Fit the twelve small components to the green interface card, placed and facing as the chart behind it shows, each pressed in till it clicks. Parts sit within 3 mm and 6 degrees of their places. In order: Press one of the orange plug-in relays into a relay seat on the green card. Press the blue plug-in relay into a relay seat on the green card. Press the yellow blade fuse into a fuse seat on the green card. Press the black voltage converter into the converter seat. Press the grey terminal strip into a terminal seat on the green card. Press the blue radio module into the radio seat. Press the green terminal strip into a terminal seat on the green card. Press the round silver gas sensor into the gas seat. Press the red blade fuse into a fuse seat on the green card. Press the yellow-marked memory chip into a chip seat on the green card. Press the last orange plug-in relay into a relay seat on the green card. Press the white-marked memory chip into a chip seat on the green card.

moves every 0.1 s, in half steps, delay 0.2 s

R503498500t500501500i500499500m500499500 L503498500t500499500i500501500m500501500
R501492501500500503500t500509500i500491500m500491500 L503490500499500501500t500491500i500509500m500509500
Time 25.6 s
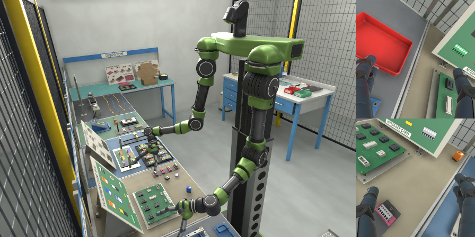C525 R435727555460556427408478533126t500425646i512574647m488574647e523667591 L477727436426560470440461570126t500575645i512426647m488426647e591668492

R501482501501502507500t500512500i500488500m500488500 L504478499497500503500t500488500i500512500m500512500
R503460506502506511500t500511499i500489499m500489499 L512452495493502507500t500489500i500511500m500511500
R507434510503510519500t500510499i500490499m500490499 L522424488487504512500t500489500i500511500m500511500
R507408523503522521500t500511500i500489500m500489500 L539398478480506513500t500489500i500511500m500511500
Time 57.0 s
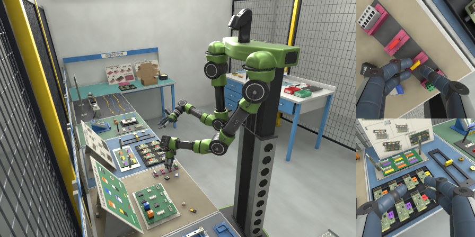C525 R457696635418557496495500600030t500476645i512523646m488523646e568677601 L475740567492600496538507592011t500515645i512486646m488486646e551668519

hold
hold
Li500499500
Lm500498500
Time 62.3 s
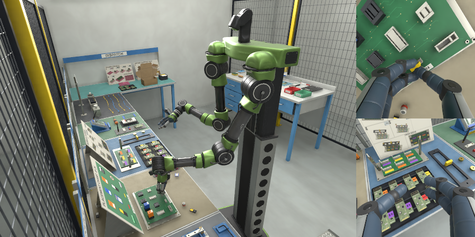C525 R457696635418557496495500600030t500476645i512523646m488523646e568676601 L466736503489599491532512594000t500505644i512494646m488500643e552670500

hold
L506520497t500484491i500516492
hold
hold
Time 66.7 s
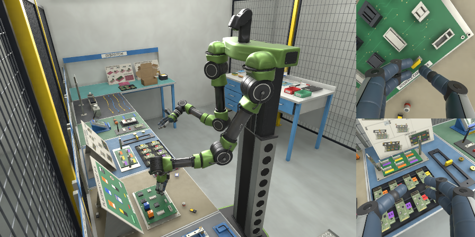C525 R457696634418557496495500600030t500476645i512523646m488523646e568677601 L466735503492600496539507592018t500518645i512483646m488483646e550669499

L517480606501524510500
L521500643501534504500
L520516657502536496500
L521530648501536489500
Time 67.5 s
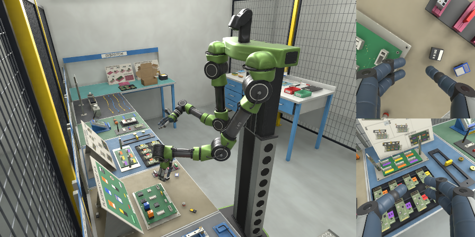C525 R457696635418557496495500600030t500476645i512523646m488523646e568677601 L470734534491600498560507579034t500526645i512475646m488475646e549669509

hold
hold
hold
hold
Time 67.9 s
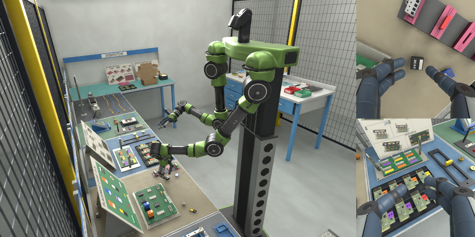C525 R457696635418557496495500600030t500476645i512523646m488523646e568677601 L471738542499600498566502575034t500526645i512475646m488475646e543665513

hold
L501506499
L501512499
L503520497
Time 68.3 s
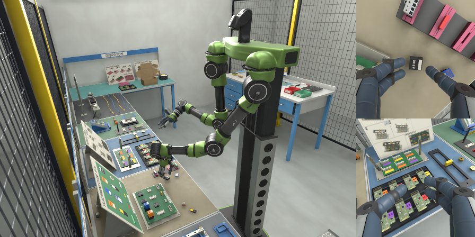C525 R457696635418557496495500600030t500476645i512523646m488523646e568677601 L471738543499600498566502575034t500526645i512475646m488475646e543665513

L504524499
L503522500
L503516500
L501508499
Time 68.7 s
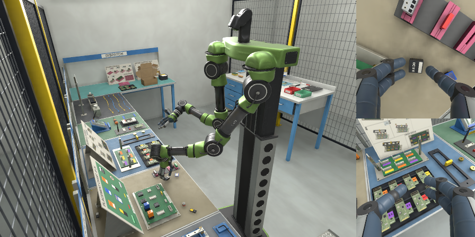C525 R457696635418557496495500600030t500476645i512523646m488523646e568677601 L471741542499600498566502575034t500526645i512475646m488475646e542665513

hold
hold
L501500499
hold
hold
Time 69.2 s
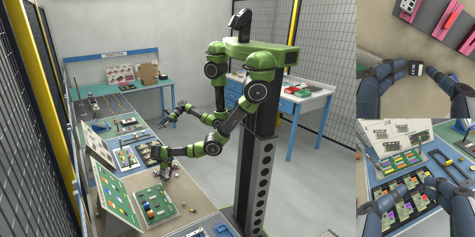C525 R457696635418557496495500600030t500476645i512523646m488523646e568677601 L471743543499600498566502575034t500526645i512475646m488475646e541664513

Lt500496500i500504500m500504500
hold
Lt500495500i500504500m500505500
Lt500495500i500504500m500504500
Lt500496500i500504500m500504500
Lt500501500i500504500m500501500
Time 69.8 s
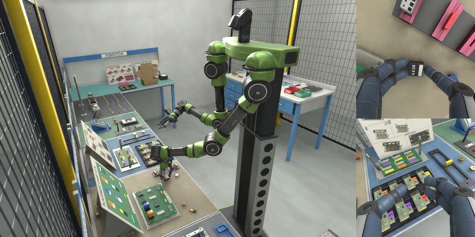C525 R457696635418557496495500600030t500476645i512523646m488523646e568677601 L471743543499600498566502575026t500522645i512478646m488479646e541664513

Lt500495498i500503499m500503499
Lt500485494i500510496m500511496
Lt500476489i500516493m500518493
Lt500475488i500519492m500520492
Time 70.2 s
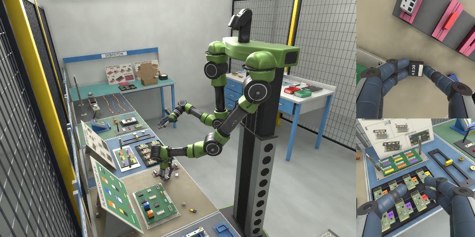C525 R457696635418557496495500600030t500476645i512523646m488523646e568677601 L471743543499600498566502575023t500521645i512481647m488481647e541664513

L504496499501500501500t500477489
L503490497503502506500
L502480496503506516500
L496468490508520541500
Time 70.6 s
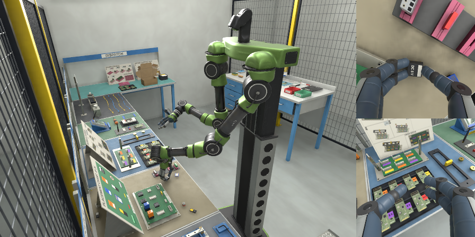C525 R457696635418557496495500600030t500476645i512523646m488523646e568677601 L471743543499600499566502575019t500517644i512481646m488481646e541664513

L493460480511536569500
L487458471507554585500
L481460464501566591500
L474464459493576587500
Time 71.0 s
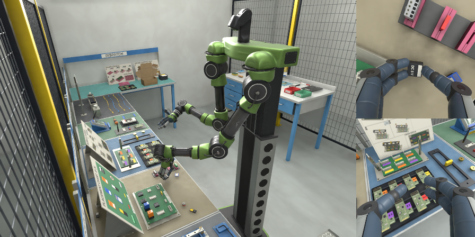C525 R457696635418557496495500600030t500476645i512523646m488523646e568677601 L469739542481598503571512569019t500517644i512481646m488481646e551670511

L468472456483584583500
L464478454475588577500
L463482456467592571500
L461484454459594564500
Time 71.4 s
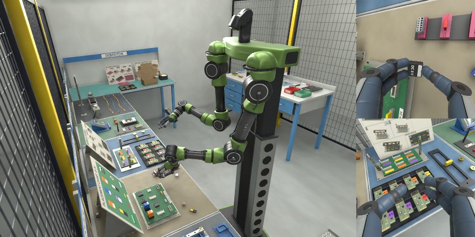C525 R457695635418557496495500600030t500476645i512523646m488523646e568677601 L464733536441579518578550538019t500517644i512481646m488481646e568675506

L461486454453596559500
L461490454446596551500
L460490455442596547500
L458492457439596539500
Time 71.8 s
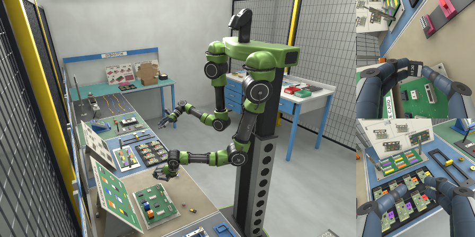C525 R457696635418557496495500600030t500476645i512523646m488523646e568677601 L457730529430560539560579488019t500517644i512481646m488481646e572676504

L460494458436596534500
L460494458432596529500
L461496460431596525500
L459496461428594519500
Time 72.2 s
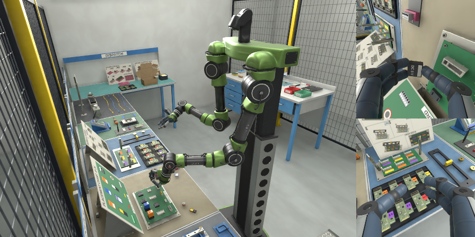C525 R457696635418557496495500600030t500476645i512523646m488523646e568677601 L450729522441559555521577439019t500517644i512481646m488481646e565675503

L459498461426594516500t500478490i500520492m500521491
L458500462423594510500
L459502464423594505500
L458504465424592499500
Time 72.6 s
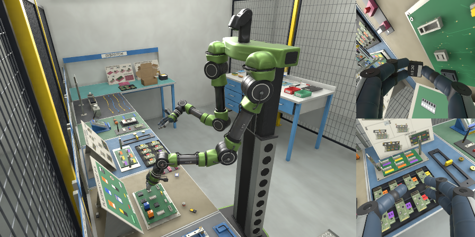C525 R457696634418557496495500600030t500476645i512523646m488523646e568677601 L444729516463575555473548416019t500517644i512481646m488481646e555672503

L459508467424590493500
L462514470430584485500
L466516471439574480500
L473516479456554481500
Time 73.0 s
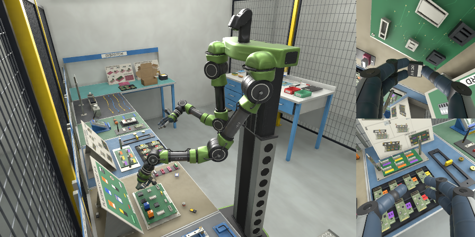C525 R457696635418557496495500600030t500476645i512523646m488523646e568677601 L438731510486594532431514429019t500517644i512481646m488481646e544666504

L482512484471534483500
L492508491485518489500
L497502494
hold
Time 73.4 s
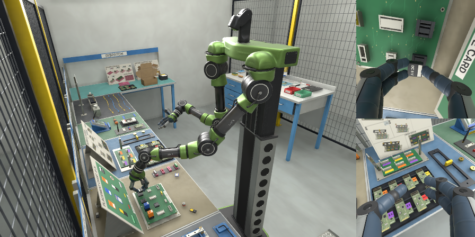C525 R457696635418557496495500600030t500476645i512523646m488523646e568677601 L433734506503600506412506454019t500517644i512481646m488481646e531658506

hold
hold
Lt500479491
hold
L503498500
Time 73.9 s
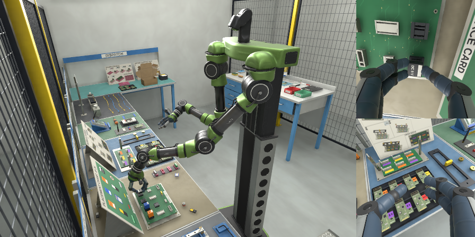C525 R457696635418557496495500600030t500476645i512523646m488523646e568677601 L432734505506600503410507457019t500518644i512481646m488481646e529656507

L503496500
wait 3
L501502499
L501506499
L501508499
L501508499
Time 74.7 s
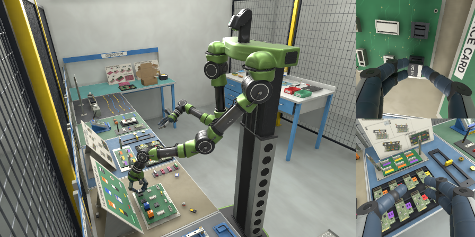C525 R457696635418557496495500600030t500476645i512523646m488523646e568677601 L432734505506600503410507457019t500518644i512481646m488481646e529656507

L501508499
L501508499500500503500
L504510499
L506514500
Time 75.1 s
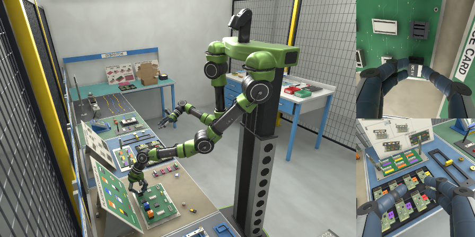C525 R457696635418557496495500600030t500476645i512523646m488523646e568677601 L432736505506600503410507457019t500518644i512481646m488481646e528655507

L507518499
L507524499
L504524499
L507528499
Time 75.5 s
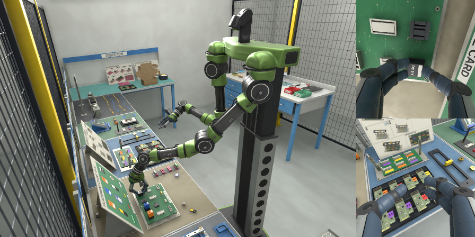C525 R458696635418557496495500600030t500476645i512523646m488523646e568676601 L432737505505600503410505457019t500518644i512481646m488482646e528655507

Lt500477489i500519493m500519493
L507522499
L506510500
L504498499
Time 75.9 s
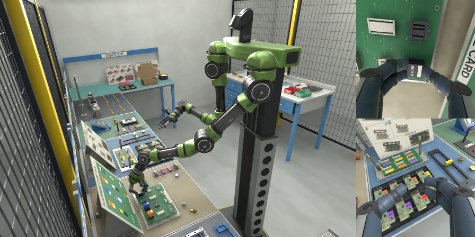C525 R458695635418557496495500600030t500476645i512523646m488523646e568676601 L432738505504600503410505457019t500517643i512481645m488481645e527655507

L503496500
hold
hold
hold
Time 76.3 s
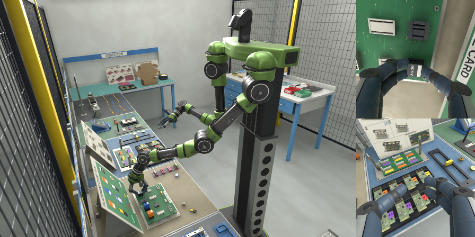C525 R457696634418557496495500600030t500476645i512523646m488523646e568677601 L432738505505600503410506457019t500517643i512480646m488481646e528655507

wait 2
Lt500488496i500510497m500510497
Lt500500499i500501500m500501500
Lt500501500i500499500m500499500
Lt500502500i500497500m500497500
Lt500502500i500497500m500497500
hold
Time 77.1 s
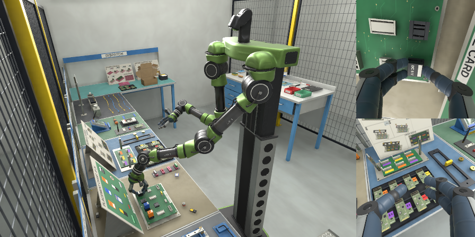C525 R457696635418557496495500600030t500476645i512523646m488523646e568677601 L432737505505600503410506457023t500519644i512479646m488479646e528655507

hold
Lt500502501i500499500m500499500
L504492499t500504501i500499500m500499500
L504482499t500504501i500499500m500499500
L508466512501500507500t500503501i500499500m500499500
L517448536502500520500
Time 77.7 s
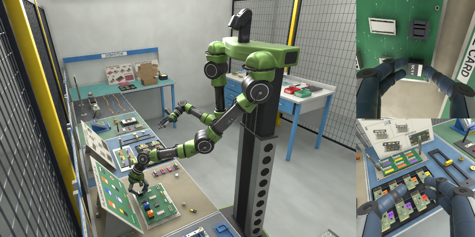C525 R457696635418557496495500600030t500476645i512523646m488523646e568677601 L432737505505600503410506457030t500523645i512476646m488476646e528656507

L530444570503498527500
L544454603503498524500
L553472627505498514500
L555492642504498504500
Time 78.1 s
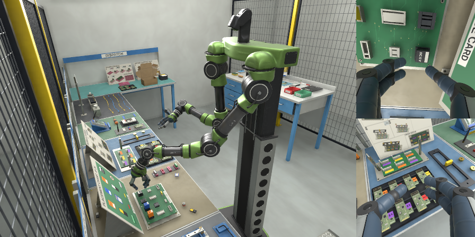C525 R457696635418557496495500600030t500476645i512523646m488523646e568677601 L434730512495600504410497456033t500526645i512475646m488476646e536662508

L554508646503498497500
L552520644499498493500
L548526634496500490500
L545528618495500488500
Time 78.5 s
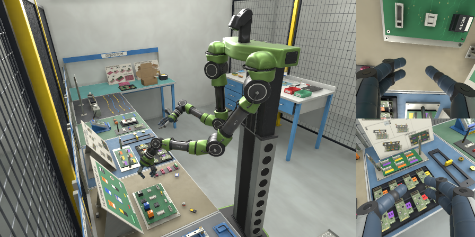C525 R457696635418557496495500600030t500476645i512523646m488523646e568677601 L442729534492600505411495455033t500526645i512475646m488476646e545666515

L536526594494502487500
L528522567495502488500
L518514541496502490500
L510508520
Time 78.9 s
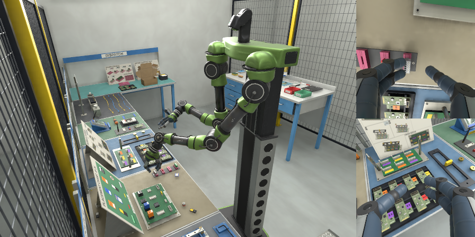C525 R457696635418557496495500600030t500476645i512523646m488523646e568677601 L449733553498600502410499455033t500526645i512475646m488476646e544664523

hold
hold
hold
hold
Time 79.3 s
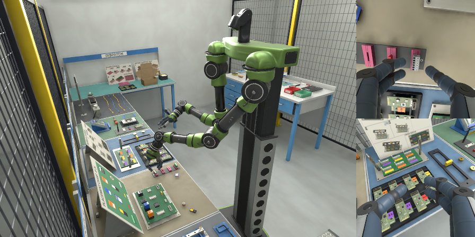C525 R457696635418557496495500600030t500476645i512523646m488523646e568677601 L450735556502600501410502456033t500526645i512475646m488476646e542662526

L501506499t500495500i500504500m500504500
L501514499
L501522499i500504500m500504500
L503524497t500494498i500504499m500504499
L503522497t500499500i500502500m500501500
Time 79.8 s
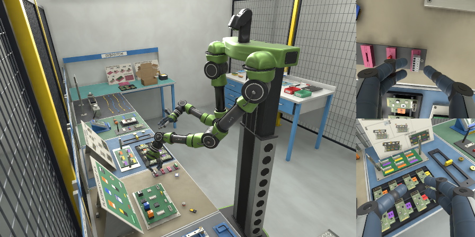C525 R457696635418557496495500600030t500476645i512523646m488523646e568677601 L450736556502600501410502456026t500522645i512478646m488479646e541661527

L503518497t500493498i500505499m500505499
Lt500502501i500500501m500500501
hold
hold
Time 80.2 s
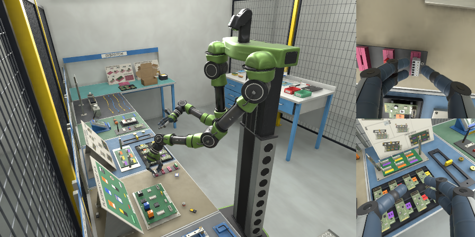C525 R457696635418557496495500600030t500476645i512523646m488523646e568677601 L450740556502600501410502456017t500517644i512482646m488482646e540661527

hold
Lt500496500i500504500m500504500
Lt500495500i500505500m500505500
Lt500495500i500506500m500506500
Lt500495500i500506500m500506500
